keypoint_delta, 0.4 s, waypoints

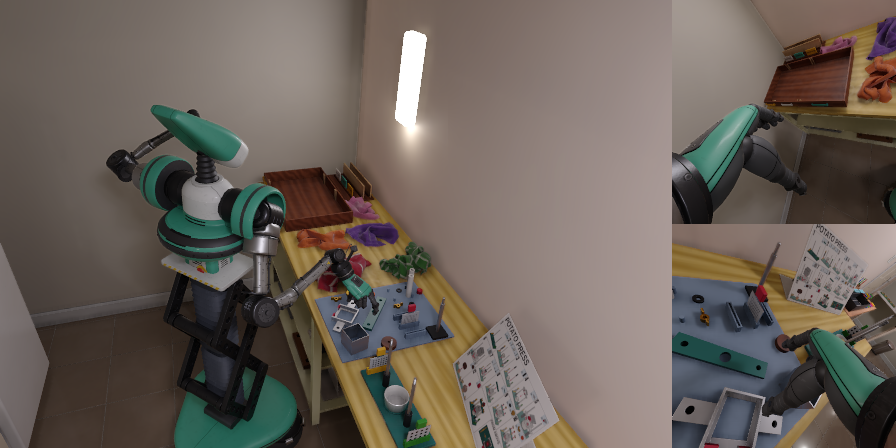R 140 1108 1269, 6 100 5, 84 -2 -54, 95, tips 15 -9 124, 23 99 126, 7 102 125, -10 40 66, -21 39 59. L -469 794 1835, 0 100 0, -50 0 -87, 96, tips 15 12 123, 21 -106 124, 4 -106 125, -13 -107 122, -28 -104 102. Base. Camera 2044, 2 52 86, 100 -4 0

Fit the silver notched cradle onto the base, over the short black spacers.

R463554577474500470500504501t500501501i500504499m500499500r500500500l500500500 L500500500 B500500500
